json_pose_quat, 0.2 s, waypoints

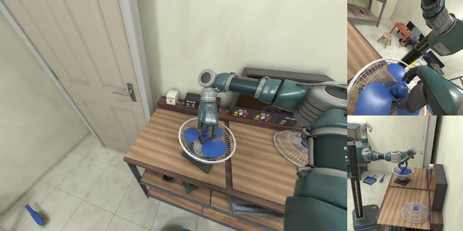R 448 -211 194, 0 2 -100, -98 18 0, 48, tips 15 15 124, 24 78 125, 7 78 126, -10 40 66, -22 39 60. Base. Camera 137 -16 594, 74 -10 -67, -14 -99 0
{"arm": {"position": [0.448, -0.211, 0.194], "rotation": [0.006, -0.640, 0.769, 0.007], "gripper": 0.048, "thumb": [0.015, 0.015, 0.124], "index": [0.024, 0.078, 0.125], "middle": [0.007, 0.078, 0.126], "ring": [-0.010, 0.040, 0.066], "little": [-0.022, 0.039, 0.060]}, "base": [0.000, 0.000, 0.000]}

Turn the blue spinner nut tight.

{"arm": {"position": [0.449, -0.212, 0.195], "rotation": [0.004, -0.780, 0.626, 0.002], "gripper": 0.039, "thumb": [0.015, 0.020, 0.124], "index": [0.024, 0.073, 0.125], "middle": [0.007, 0.072, 0.126], "little": [-0.021, 0.039, 0.060]}}
